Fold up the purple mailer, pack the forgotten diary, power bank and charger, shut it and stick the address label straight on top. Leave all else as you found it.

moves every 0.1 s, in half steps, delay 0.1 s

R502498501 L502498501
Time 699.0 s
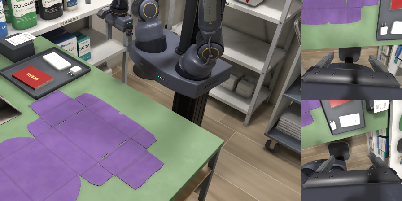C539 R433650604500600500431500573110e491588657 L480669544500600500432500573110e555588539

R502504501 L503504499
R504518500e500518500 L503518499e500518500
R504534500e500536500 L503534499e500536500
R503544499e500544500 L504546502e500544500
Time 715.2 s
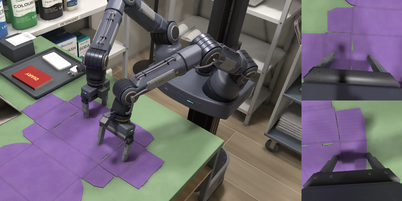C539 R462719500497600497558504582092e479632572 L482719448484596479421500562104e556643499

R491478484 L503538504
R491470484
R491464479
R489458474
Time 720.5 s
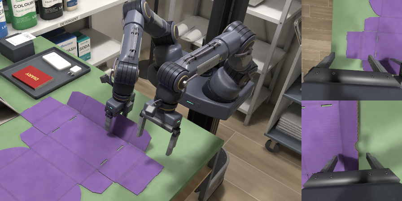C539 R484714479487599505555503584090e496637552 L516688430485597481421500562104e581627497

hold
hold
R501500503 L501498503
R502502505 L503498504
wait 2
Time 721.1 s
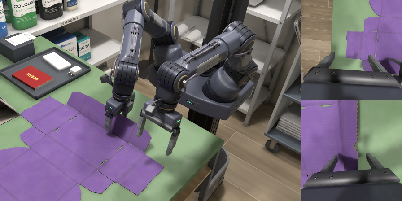C539 R484714479487599505555503584090e496637552 L516688430485597481421500562104e581627497

R500498500
R500498500500500500460
R496498495500500500460
R490500488500500500460
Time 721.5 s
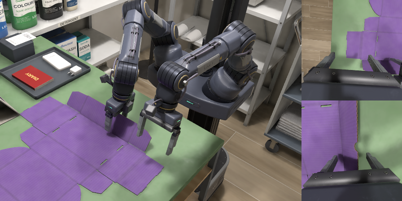C539 R484714479487599505555503584090e496637552 L516688430485597481421500562104e581627497

R484500483
R484498480
R485498481499500502460
R487500482499500502460
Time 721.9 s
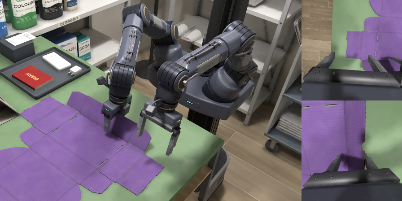C539 R481714475487599505555502583061e496641549 L516688430485597481421500562104e581627497

R490500488500500500460
R496500495500500500460
R499498502497500501460
R501498503497500501465
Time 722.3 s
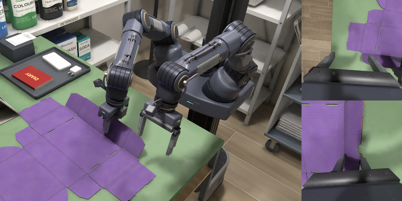C539 R479714472487599506555502583035e497644546 L516688430485597481421500562104e581627497

hold
hold
hold
hold
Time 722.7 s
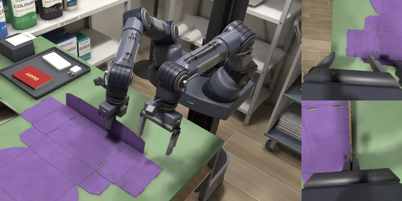C539 R479713472486599503555505583004e497643547 L516688430485597481421500562104e581627497

R518506505504488497500e495508497 L509498516504502505472
R530504507504476497500 L521498529510502507500
R538504509503466499500 L528498533511502508500
R534504513503462499500 L528500533511502508500
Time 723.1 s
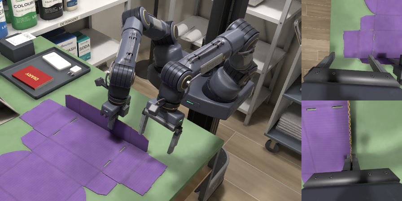C539 R481713472486599503549504587003e496642548 L518688433482597484422496562104e585624497

R526504516503462499500 L526500532509502509500
R517504518502464501500 L523500533509502509500
R511504522502462501500 L525500534511500508500
R505504521502462501500 L525500534511502508500
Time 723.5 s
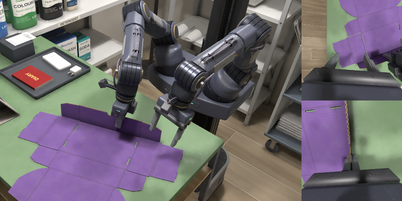C539 R487713474486599499524504597003e496638552 L524689440475597492424486563076e593620499

R500504521502462501500 L526498532510502510500
R499504522504462502500 L526498532510502510500
R495504522504462502500 L525500534511502508500
R490504522502462501500 L525500534511502508500
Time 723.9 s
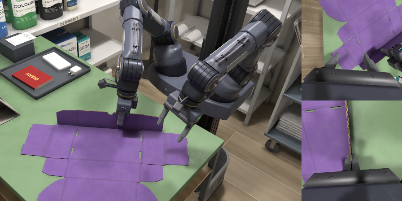C539 R487713478487599495496504600003e493634557 L529689446468595500426475562076e602617502

R488504523502462501500 L525498534511502508500
R487504520502460501500 L525498534511502508500
R485504519504462502500 L525500534511502508500
R482504517504462502500e473506517 L526500532510502510500
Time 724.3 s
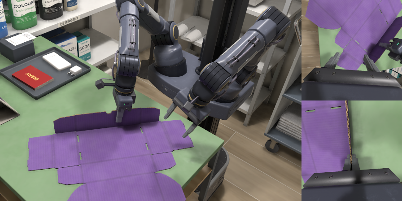C539 R485713481489599492469505595003e489632562 L535689453463592508428466561076e608615504

R483504516501462503500 L526498532509502509500
R480504516501460503500 L527498535510502507500
R479504514501462503500 L527498535511502508500
R478504511501462503500 L525500534511502508500
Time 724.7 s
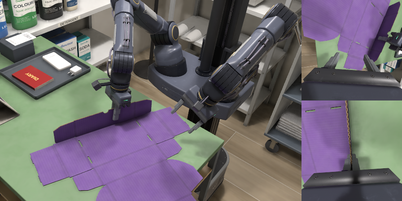C539 R482713484491599489444504583003e483633566 L540689460457589515432457559076e615613508

R479504509501462503500 L526500532511502508500
R479504509501462503500 L524498531510502510500
R480504508501462503500 L526498532510502510500
R478504507501462503500 L525498534511502508500
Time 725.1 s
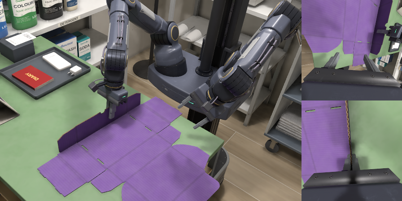C539 R477713485494599487423504564003e479634569 L546689466451584523436447556076e620612511

R479504505501462503500 L525498534511502508500
R480504503499462502500 L526498532510502510500
R483504502499462502500 L526498532509502509500
R484504500499462502500 L526498532510502507500
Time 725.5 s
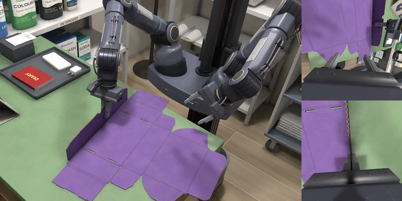C539 R473713486498599486409504541003e476637570 L551689473445578530441438552076e624611515

R485504499499462502500 L528498533511502508500
R486504497499462502500e484524496 L528498533511502508500
R488504496499462502500e485524494 L525498534511502508500
R491504495499462502500e490520493 L525500534511502508500
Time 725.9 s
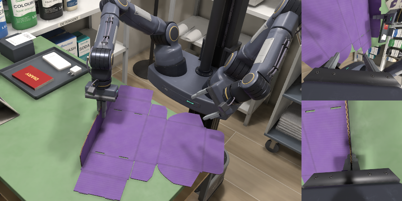C539 R470713485502599486401504514003e472640570 L557689479441572537445431547076e627610518

R494504494499462502500e491520491 L526500532510502510500
R494504494499462502500 L526502532510502510500
R497504494499462502500 L524504531510502507500
R499504493499464502500 L524504531510502507500
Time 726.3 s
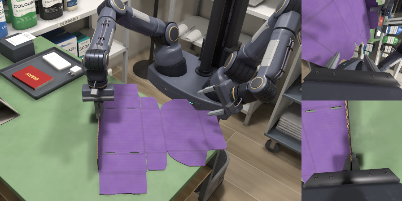C539 R468713483506599487401504486003e470645568 L563689486436564543451423542076e629610521

R502504492499462502500 L525506529511502508500
R504504493499462502500 L524510531510502510500
R506504492499462502500 L522516530510502510500
R508504493499462502500 L520518526511502508500
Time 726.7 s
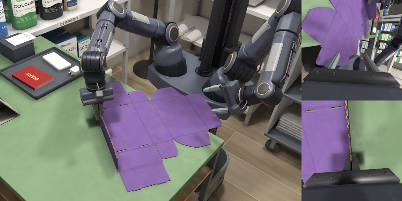C539 R469713481509599489409504460003e470648565 L568691492433556549457417537076e630610522

R513504493497462501500 L516524525511502508500
R517504493497462501500 L515526524510502507500
R523504492497460501500 L514528521510502507500
R524504493498462499500 L511532522509502509500
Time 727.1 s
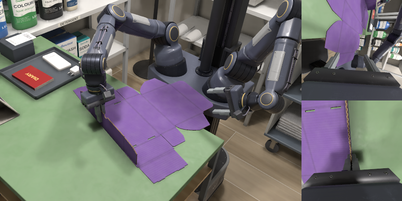C539 R471713479511599492423504436003e471650562 L572696498430548554463412530076e629611518

R524504493500466500500 L504554527506502506500
R523504494497472501500 L492574532
R516508500497484501500 L482578538
R508512502 L473572542e497534446
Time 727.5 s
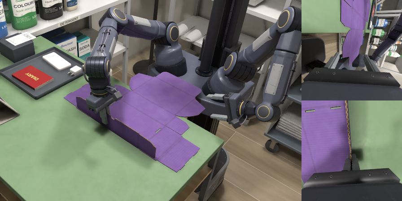C539 R476713478513599495441504420003e473652559 L572708503429542557467409526076e628616508

L457548547
L446522550
L445508548
L454504539
